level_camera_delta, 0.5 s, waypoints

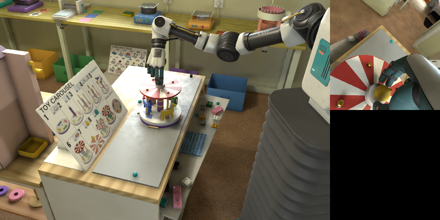R -20 645 1140, 0 100 0, -13 0 -99, 34, tips 15 22 124, 24 71 126, 6 71 125, -10 40 66, -21 39 60. Base. Camera 1652, 0 58 81, 100 0 0

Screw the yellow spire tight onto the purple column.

R498500500500552500487t500502500i500489500m500490500r500500499l500500500 B500500500
